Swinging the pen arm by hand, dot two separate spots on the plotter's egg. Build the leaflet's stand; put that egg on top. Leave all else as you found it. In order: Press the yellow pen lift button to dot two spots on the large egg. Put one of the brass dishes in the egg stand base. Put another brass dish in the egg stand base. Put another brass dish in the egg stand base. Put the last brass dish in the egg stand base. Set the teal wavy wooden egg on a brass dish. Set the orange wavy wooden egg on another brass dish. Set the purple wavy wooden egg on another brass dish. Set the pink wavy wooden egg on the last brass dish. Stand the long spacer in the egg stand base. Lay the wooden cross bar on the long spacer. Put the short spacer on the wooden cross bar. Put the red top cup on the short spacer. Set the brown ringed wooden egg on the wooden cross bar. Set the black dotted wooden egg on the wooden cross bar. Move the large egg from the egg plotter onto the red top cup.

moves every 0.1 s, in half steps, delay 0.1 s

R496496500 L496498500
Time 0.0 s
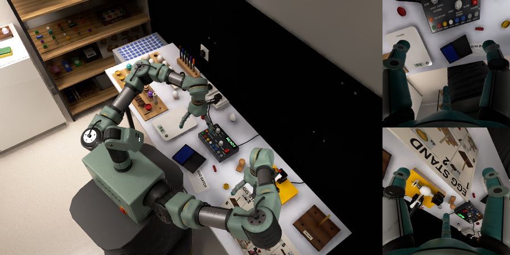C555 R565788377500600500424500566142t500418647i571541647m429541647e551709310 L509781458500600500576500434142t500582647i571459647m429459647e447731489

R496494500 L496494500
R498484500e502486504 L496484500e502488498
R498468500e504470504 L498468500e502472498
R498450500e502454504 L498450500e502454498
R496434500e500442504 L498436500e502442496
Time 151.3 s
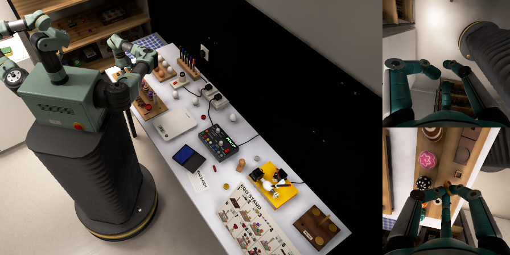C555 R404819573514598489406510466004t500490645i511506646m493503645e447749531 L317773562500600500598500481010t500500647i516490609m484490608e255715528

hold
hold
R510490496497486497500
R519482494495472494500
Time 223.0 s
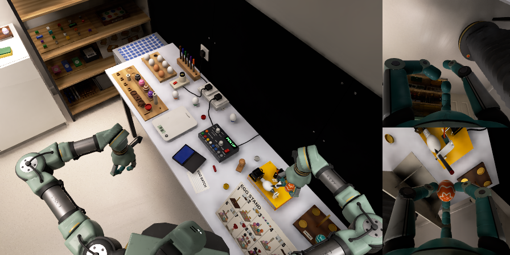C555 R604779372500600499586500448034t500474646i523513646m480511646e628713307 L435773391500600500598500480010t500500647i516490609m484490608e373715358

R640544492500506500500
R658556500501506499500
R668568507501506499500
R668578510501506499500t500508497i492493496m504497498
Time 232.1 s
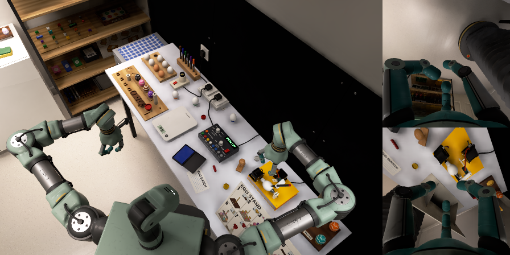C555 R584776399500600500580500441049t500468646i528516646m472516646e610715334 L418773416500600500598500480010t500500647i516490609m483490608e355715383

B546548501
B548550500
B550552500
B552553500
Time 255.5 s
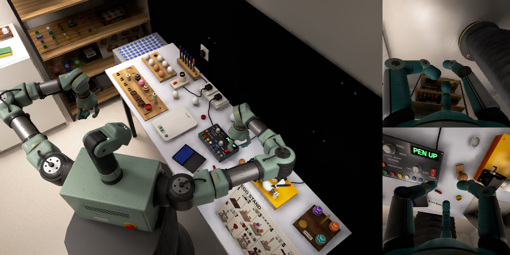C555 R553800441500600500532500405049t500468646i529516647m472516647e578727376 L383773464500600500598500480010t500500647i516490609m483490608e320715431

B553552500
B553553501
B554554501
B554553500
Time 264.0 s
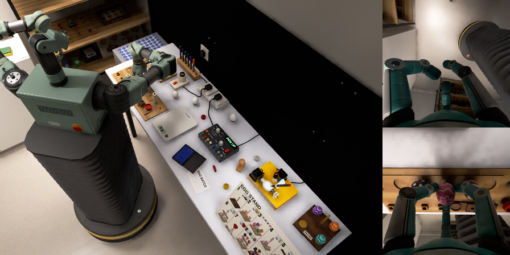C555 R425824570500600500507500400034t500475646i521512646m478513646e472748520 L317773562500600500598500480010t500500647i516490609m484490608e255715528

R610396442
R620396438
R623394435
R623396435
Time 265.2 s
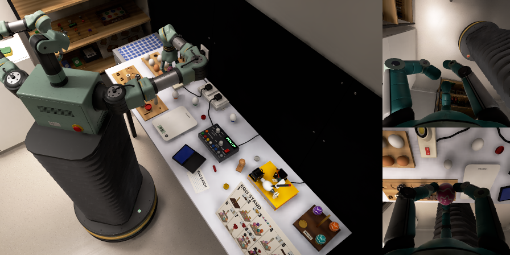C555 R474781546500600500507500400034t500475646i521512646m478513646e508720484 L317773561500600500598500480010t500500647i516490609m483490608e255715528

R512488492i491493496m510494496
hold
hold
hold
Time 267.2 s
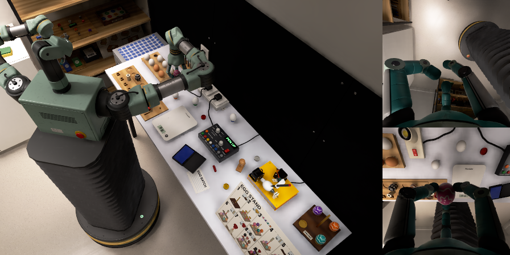C555 R483778534500600500507500400034t500474646i521512646m478513646e514718473 L323773551501600500598500480010t500500647i516490609m484490608e260715519

B465469500
B461466500
B457463501
B455461501
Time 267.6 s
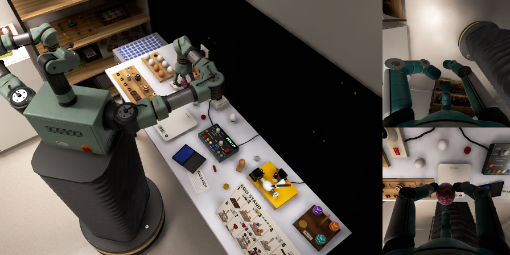C555 R493778517500600500507500400034t500474646i521512646m478513646e524718456 L333773534500600500598500480010t500500647i516490609m484490608e269715502

B452458500
Ri491495496m509493496 B449456500
B447454500
B446452500
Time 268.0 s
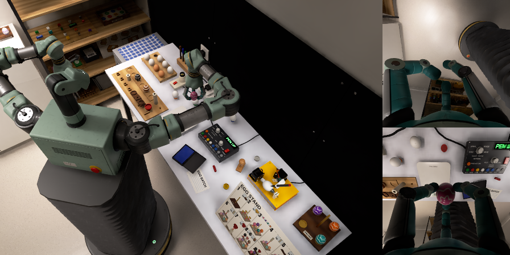C555 R506778494500600500507500400034t500474646i521512646m478512646e537718434 L347773510500600500598500481010t500500647i516490609m484490608e283715479

B445451500
B443450501
B442450500
B442449500
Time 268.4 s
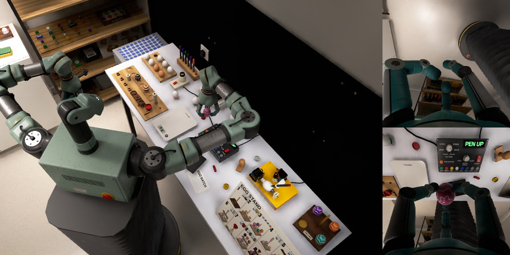C555 R522778467500600500508500400034t500474646i521512646m477512646e553718407 L363773483500600500598500481010t500500647i516490609m484490608e298715453

B443450500
B444450501
B445451500
B446452500
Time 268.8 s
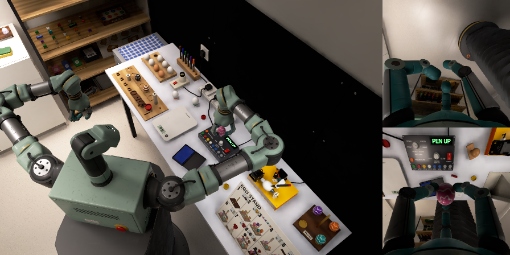C555 R539778439500600500508500400034t500474646i521512646m477512646e569718380 L379773455500600500598500481010t500500647i516490609m483490608e314715425

B447454500
B449456501
B452458500
B455461500
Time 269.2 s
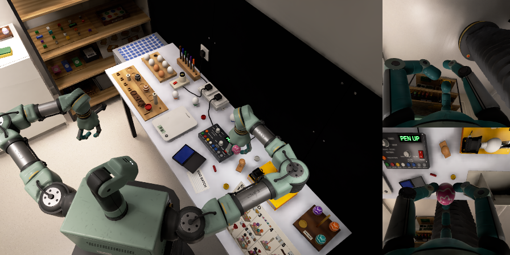C555 R553778414500600500508500400034t500474646i521512646m477512646e584718355 L394773430500600500598500481010t500500647i516490609m483490608e330715400

B458463500
B462466501
B466470500
Ri492493496m510495496 B470474500
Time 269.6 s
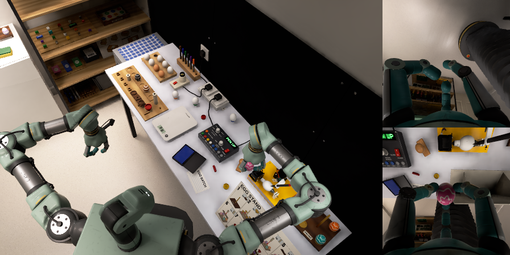C555 R565778395500600500508500400034t500474646i521512646m477512646e596718334 L405773410500600500598500481010t500500647i516490609m483490608e342715379

B473477500
B477480500
B482484500
B487488500
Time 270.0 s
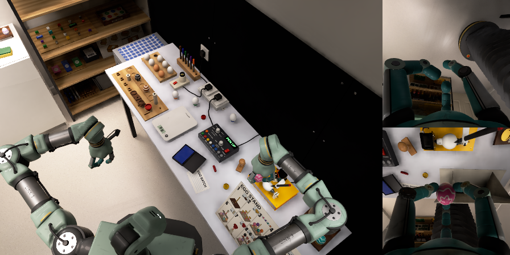C555 R572778382500600500508500400034t500474646i521511646m478513646e604718321 L412773398500600500598500481010t500500647i516490609m484490608e349715366

B492493500
hold
hold
hold
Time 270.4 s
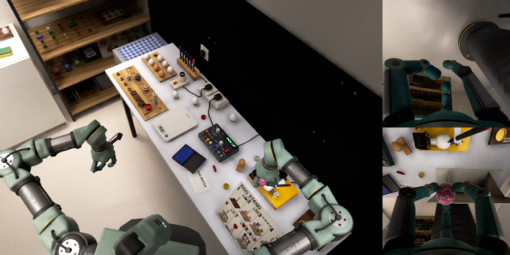C555 R574778379500600500508500400034t500474646i521511646m478513646e606718317 L415773395500600500598500481010t500500647i516490609m484490608e352715362

Rt500509496i491495496m509493496
hold
hold
hold
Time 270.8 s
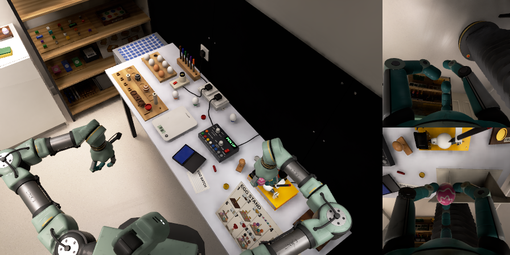C555 R574778379500600500508500400034t500475646i521512646m478512646e606718317 L414773395500600500598500481010t500500647i516490609m484490608e352715362

hold
hold
hold
hold
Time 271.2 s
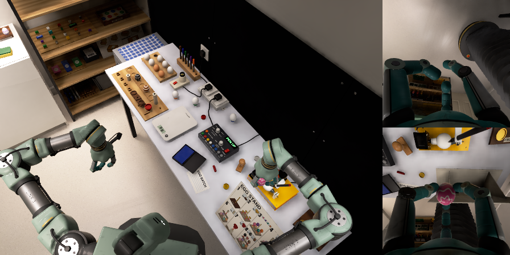C555 R574778379500600500508500400034t500475646i521512646m478512646e606718317 L414773395500600500598500481010t500500647i516490609m484490608e352715362

hold
R519504488500502500500
R541510476500504500500
R577522459500508500500
R607532442500510500500
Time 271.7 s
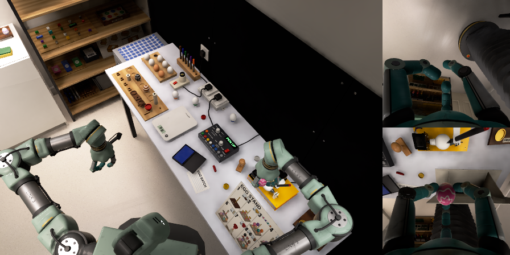C555 R576779378500600500507500400034t500475646i521512646m478512646e607719315 L414773395500600500598500481010t500500647i516490609m484490608e352715362

R636542427500512500500
R655550417500514500500
R661562415501516499500
R656578416501516499500
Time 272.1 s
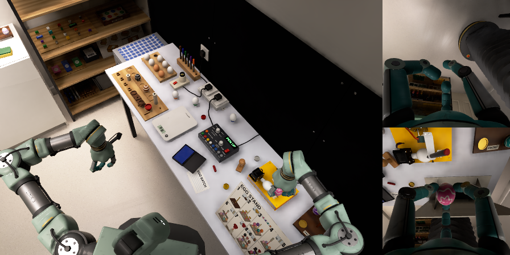C555 R594785369499600500501500400034t500475646i521512646m478512646e612722301 L414773395500600500598500481010t500500647i516490609m484490608e352715362

R642602424501514499500
R625624432499512499500
R601638445
R578638455500508497500
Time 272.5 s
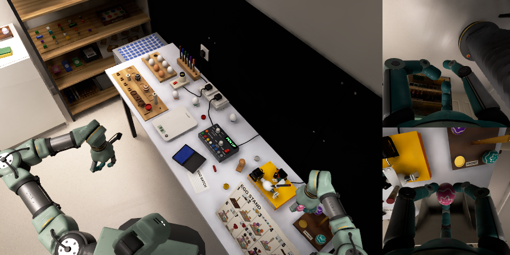C555 R617799358499600500493500400034t500475646i521512646m478512646e615727288 L414773395500600500598500481010t500500647i516490609m484490608e352715362

R551618470
R526592481
R510556491
hold
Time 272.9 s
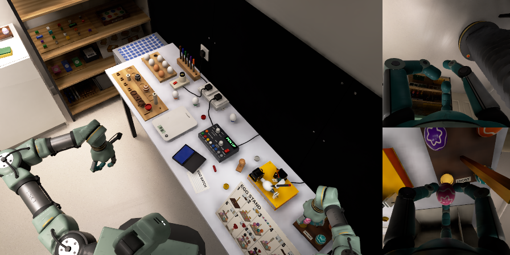C555 R627819353500600499490499400034t500475646i521512646m478512646e614733289 L414773395500600500598500481010t500500647i516490609m484490608e352715362

R500508497
hold
Rt499509497i492493496m510494496
hold
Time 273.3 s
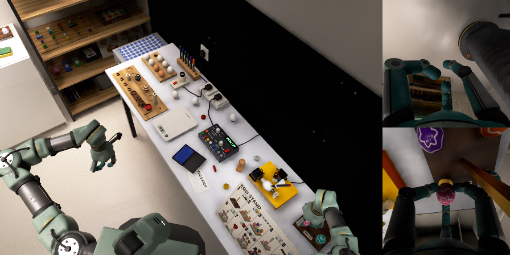C555 R628823352500600500490500401034t500475646i521512646m478512646e614734289 L414773395500600500598500481010t500500647i516490609m484490608e352715362

hold
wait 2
R497494500
hold
hold
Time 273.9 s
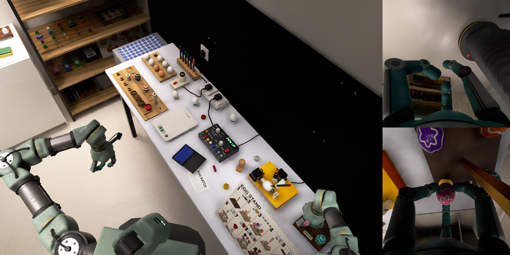C555 R628823352500600500490500401034t500474646i521511646m478512646e614734289 L414773395500600500598500481010t500500647i516490609m484490608e352715362

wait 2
R497502497
R497508497501500501500
R497514497
R499516499
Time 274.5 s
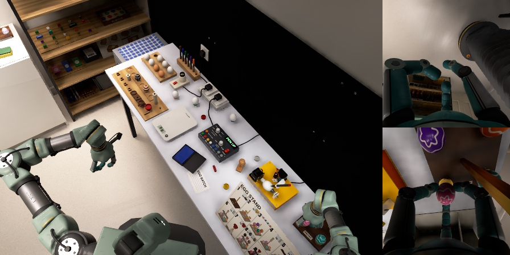C555 R628823352500600500490500401034t500474646i521511646m478512646e614734289 L414773395500600500598500481010t500500647i516490609m484490608e352715362

R499516499i491495497
R499516499
hold
R499504499
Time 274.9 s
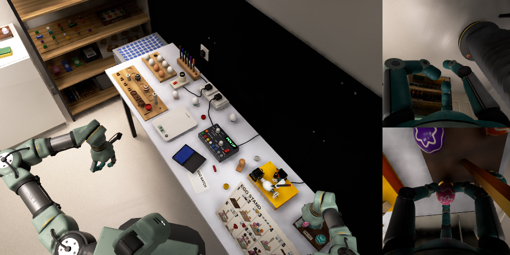C555 R628826352500600500490500401034t500475646i521512646m478513646e614735290 L414773395500600500598500481010t500500647i516490609m484490608e352715362

hold
hold
Rt500507498i493495497m507495498
Rt500502499i498498499m502498499
Rt500499500i501500500m499500500
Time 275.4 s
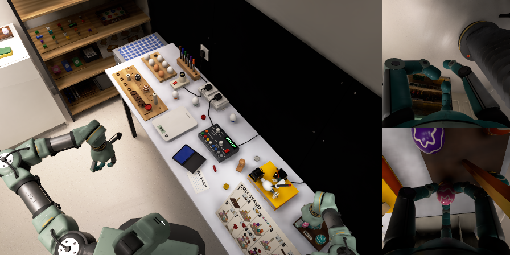C555 R628827352500600500490500401034t500475646i521512647m478513646e614736290 L414773395500600500598500481010t500500647i516490609m484490608e352715362

Rt500498500i502501500m498501500
Rt500497500i503502500m497502500
Rt500496500i504502500m497502500
Ri504502500
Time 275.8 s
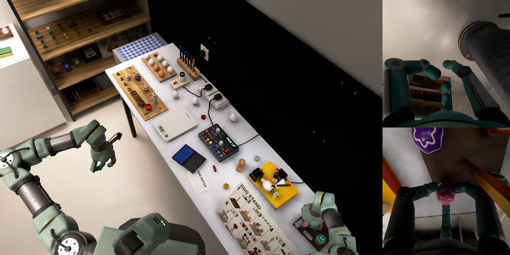C555 R628827352500600500490500401039t500472646i523513647m476514646e614736290 L414773395500600500598500481010t500500647i516490609m484490608e352715362

Ri504503500m498501500
Rt500499500m498501500
hold
R499490499t500499500
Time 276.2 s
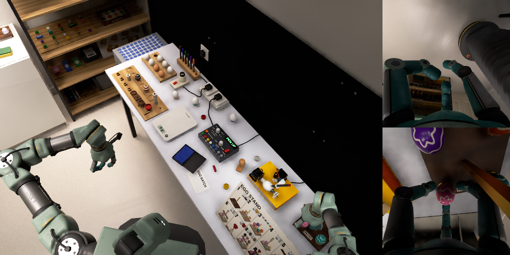C555 R628827352500600500490500401047t500469646i528516647m473515646e614736290 L414773395500600500598500481010t500500647i516490609m484490608e352715362

R499468499
R494438500
R483408508e505464485
R467386514
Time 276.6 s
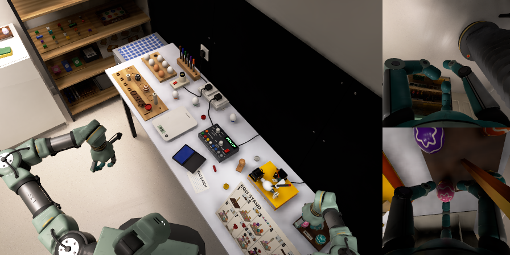C555 R628824352499600500490500401049t500468646i528516647m472516646e614735289 L414773395500600500598500481010t500500647i516490609m484490608e352715362

R447370525
R428360534
R410360544
R396364552
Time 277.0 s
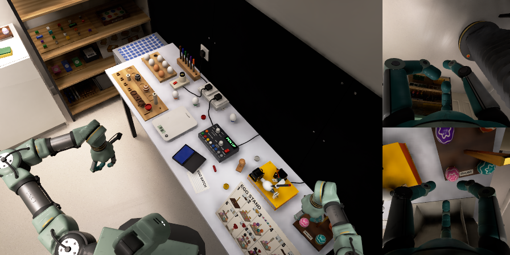C555 R621806356500600501490501401049t500468646i528516647m472516646e615729287 L414773395500600500598500481010t500500647i516490609m484490608e352715362

R381376557
R371388564
R361406568
R357422572
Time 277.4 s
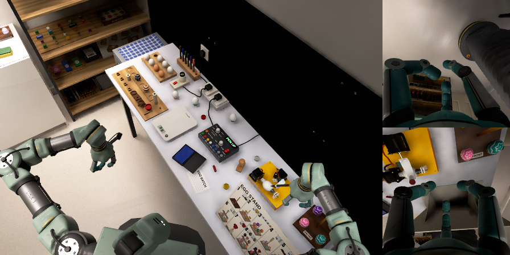C555 R605787364500600501490501401049t500468646i528516647m472516646e614724294 L414773395500600500598500481010t500500647i516490609m484490608e352715362

R360446569e467470609
R370468562
R393486549
R419498536
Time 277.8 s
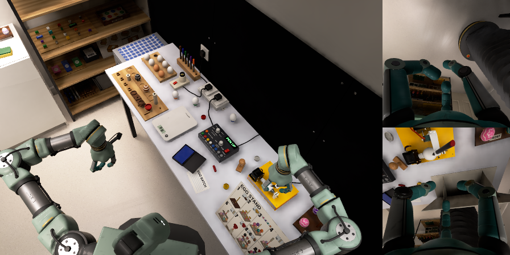C555 R584777375500600500490500401049t500468646i528516647m472516646e610719309 L414773395500600500598500481010t500500647i516490609m484490608e352715362

R451500521
hold
hold
hold
